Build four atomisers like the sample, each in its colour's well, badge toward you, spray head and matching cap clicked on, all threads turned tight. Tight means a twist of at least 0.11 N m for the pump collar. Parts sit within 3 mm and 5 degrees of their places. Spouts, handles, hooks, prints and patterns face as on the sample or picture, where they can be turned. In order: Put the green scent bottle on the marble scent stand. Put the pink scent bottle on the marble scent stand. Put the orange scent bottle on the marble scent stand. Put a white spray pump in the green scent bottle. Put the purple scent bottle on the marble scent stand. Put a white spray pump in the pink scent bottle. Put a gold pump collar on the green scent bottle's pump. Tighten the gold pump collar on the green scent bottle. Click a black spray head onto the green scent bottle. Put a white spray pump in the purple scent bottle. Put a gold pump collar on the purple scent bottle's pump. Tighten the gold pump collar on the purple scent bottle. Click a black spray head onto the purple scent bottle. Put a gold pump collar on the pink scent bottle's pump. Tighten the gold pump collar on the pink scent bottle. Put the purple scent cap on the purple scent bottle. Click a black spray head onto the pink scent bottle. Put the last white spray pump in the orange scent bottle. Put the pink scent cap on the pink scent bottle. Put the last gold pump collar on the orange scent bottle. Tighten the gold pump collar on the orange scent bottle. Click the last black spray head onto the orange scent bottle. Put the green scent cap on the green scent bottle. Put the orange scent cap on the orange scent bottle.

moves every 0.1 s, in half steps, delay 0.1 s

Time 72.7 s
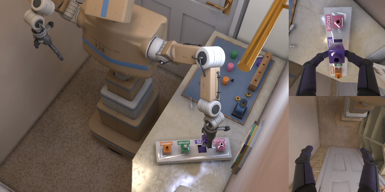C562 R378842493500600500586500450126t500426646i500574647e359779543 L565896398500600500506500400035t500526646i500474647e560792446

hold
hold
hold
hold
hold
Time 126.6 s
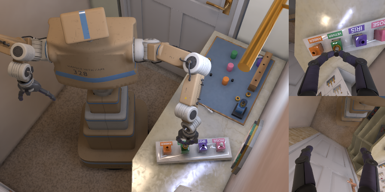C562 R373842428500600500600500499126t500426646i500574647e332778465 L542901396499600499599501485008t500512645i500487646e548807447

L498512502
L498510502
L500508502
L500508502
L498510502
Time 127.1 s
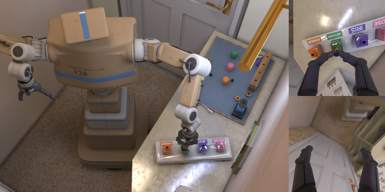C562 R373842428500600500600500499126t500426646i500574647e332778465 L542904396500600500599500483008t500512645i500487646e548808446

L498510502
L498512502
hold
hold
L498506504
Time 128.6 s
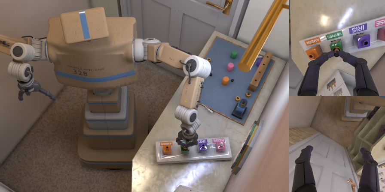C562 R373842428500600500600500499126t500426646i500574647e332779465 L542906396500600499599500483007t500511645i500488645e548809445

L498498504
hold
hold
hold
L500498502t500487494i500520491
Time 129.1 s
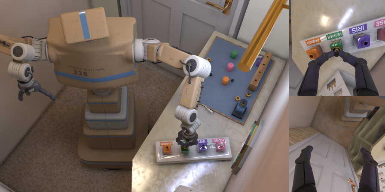C562 R373842428500600500600500499126t500426646i500574647e332778465 L542906396500600500599500483007t500512645i500488645e548809445

L500492502t500499500i500502500
L500478502t500502500i500498500
L500466506t500504500i500497500
L511466517498506500500t500509499i500491499
L528478530500516500500t500522500i500478500
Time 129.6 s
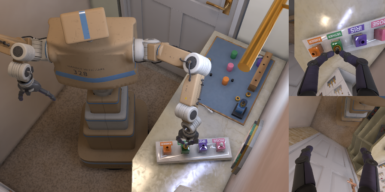C562 R373842428500600500600500499126t500426646i500574647e332778465 L543901396500600499598500483013t500515645i500485646e548807447

L550500549500530500500t500532501i500468501
L565520565500544500500t500537501i500462501
L576534577500558500500t500539500i500460500
L578538581502566498500t500526500i500469499
L580542582502572498500t500514500
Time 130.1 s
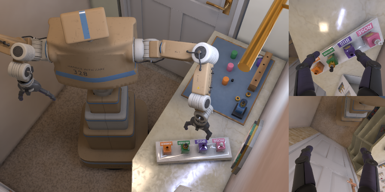C562 R373842428500600500600500499126t500426646i500574647e332779465 L558904412499600499585500448109t500564647i500438648e558807460

L580542582500574498500t500506500i500493499
L580542582500572498500t500505499
L578542581500568498500
L567544569500554498500t500501499
L552548556502542498500
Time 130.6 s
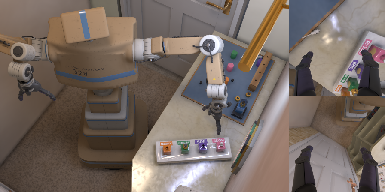C562 R373842428500600500600500499126t500426646i500574647e332779465 L579915433499600499537500407126t500575646i500426646e567812476

L533546538502526496500t500499500
L515536519500514498500
L503520508
L500508504
hold
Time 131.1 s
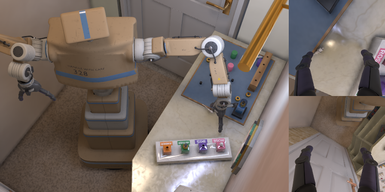C562 R373842428500600500600500499126t500426646i500574647e332779465 L586924439499600500521500402126t500575646i500426647e569817478

hold
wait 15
L498512500500500498500
L498524500
L498526502
L496522502
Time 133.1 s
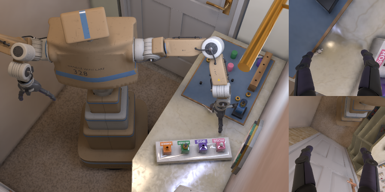C562 R373842428500600500600500499126t500426646i500574647e332779465 L586926439500600500521500402126t500575646i500426647e569819478

L494512498
L492504495
L494500494
L494500494
L494502494
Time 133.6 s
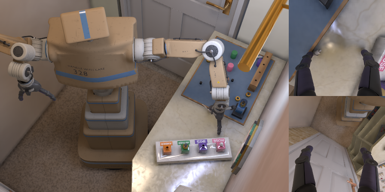C562 R373842428500600500600500499126t500426646i500574647e332779465 L585929438500600500521500402126t500575646i500426646e570822477

L492502495
L492500497
L492500497
L492502497
L494502498
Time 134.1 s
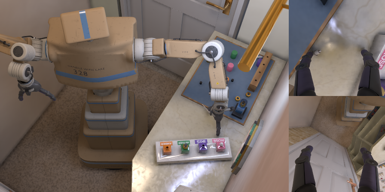C562 R373842428500600500600500499126t500426646i500574647e332779465 L583929436500600500521500402126t500575646i500425646e570822475

L492500497i500502501
L492500497
L496490500
L498480502
L498476504
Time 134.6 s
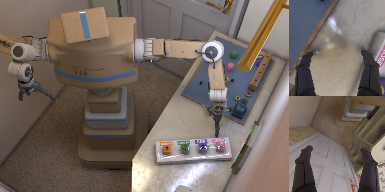C562 R373842428500600500600500499126t500426646i500574647e332779465 L582928435500600500521500402126t500575646i500426647e569821475

L498478504i500500499
L498486502i500500499
hold
Li500499500
hold
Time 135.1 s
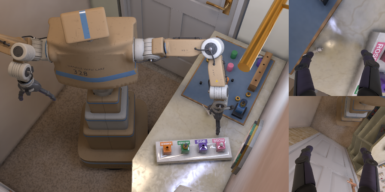C562 R373842428500600500600500499126t500426646i500574647e332779465 L582924435500600500521500402126t500574646i500426646e569818476

L498500504500502500500t500495500i500507500
L489500513498518506500t500487500i500513500
L480498524499538512500i500512500
L474498534501562520500t500490500i500512500
L471498538504578526500t500493500i500512500
L469498538508584529500t500495500i500512500
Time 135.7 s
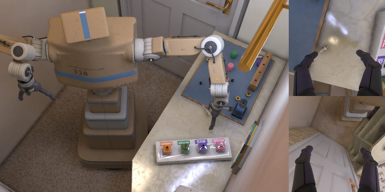C562 R373842428500600500600500499126t500426646i500574647e332779465 L578923441489599502486501401103t500560646i500441647e568816478

L468498534512586527500t500495500i500512500
L468498534516588525500t500494500i500512500
L466498535518584523500t500492500i500512500
L468498532517568517500t500492500i500512500
L474500528515550511500t500491500i500512500
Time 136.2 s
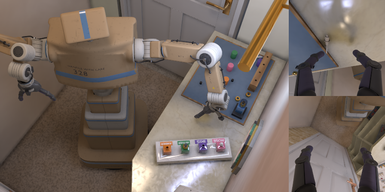C562 R373842428500600500600500499126t500426646i500574647e332779465 L569922450478593529420500439075t500550646i500459647e563814464

L485500517508526505500t500492500i500512500
L493500509502508502500t500492500i500512500
Lt500492500i500505500
Lt500488500i500505500
Lt500488500
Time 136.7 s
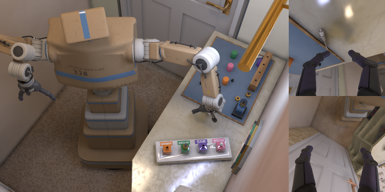C562 R373842428500600500600500499126t500426646i500574647e332778465 L566922454481591538411500454048t500538646i500474647e559812457

Lt500488500
Lt500495499i500510498 B500501500
Lt500496500i500501500 B502509499
Li500499500 B505522498
L504504500 B508533497
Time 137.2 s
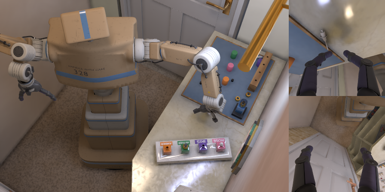C562 R375843428500600500600500499126t500426646i500574647e333779465 L568921453481591538411501454029t500525646i500480646e561813457

B508532497
B505521498
hold
hold
hold
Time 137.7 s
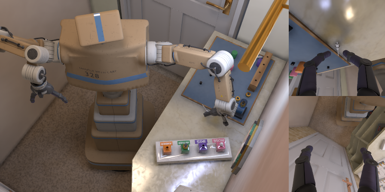C562 R386842425500600500600500498126t500426646i500574647e345779462 L580922449481591538411500455032t500524646i500476646e572812452

hold
hold
hold
hold
hold
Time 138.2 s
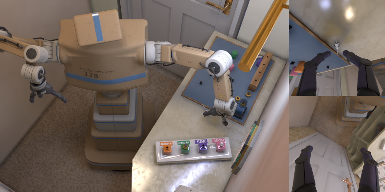C562 R386842425500600500600500498126t500426646i500574647e345778462 L579922449481591538411500455032t500524646i500476646e572813453

hold
hold
L500502504496478496500
L500502504489456493500
L500502506485436489500
L498502506485424485500
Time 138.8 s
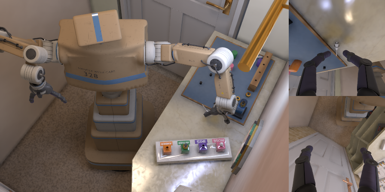C562 R386843425500600500600500498126t500426646i500574647e345779462 L580922449478592532419501441032t500524646i500476646e575812458

L496504504487418481500
L496504502488416479500
L496502502492416478500
L496502502496418478500
L496502502500416476500
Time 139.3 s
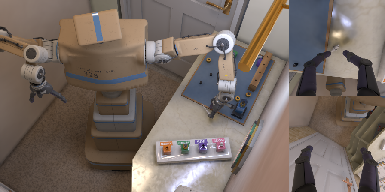C562 R386842426500600500600500498126t500426646i500574647e345779462 L580923449482598504481501402032t500524646i500476646e581811481

L498502500502416476500
L498502500506418477500
L498504500509418479500e503510480
L498504500513416481500
L498504500517414483500
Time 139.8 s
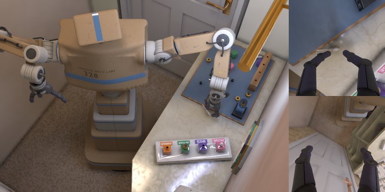C562 R386842425500600500600500498126t500426646i500574647e345778462 L580924449502600501554500416032t500524646i500476646e581812483

L498504498519416485500
L498504500521416488500e509550461
L500504500522416492500e501532456
L502504500522416494500e488508441
L502504498522418498500
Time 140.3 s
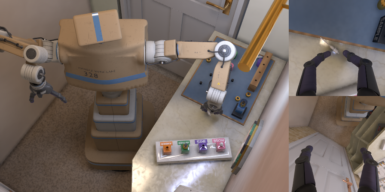C562 R386842425500600500600500498126t500426646i500574647e345779462 L580924449504597523598501480032t500524646i500476646e583822473

L500504498522420502500
L500504500518430505500
L502504500512446505500
L502502502506470504500
L500502502502490500500
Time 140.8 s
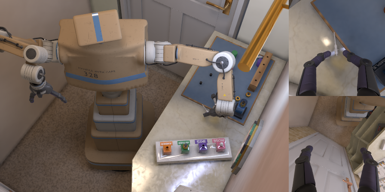C562 R386842425500600500600500498126t500426646i500574647e345778462 L580925448481591537589500546032t500524646i500476646e581825462

L498500502
hold
L498502502t500495500i500505500
L496506502500502500500
L496512504t500495500
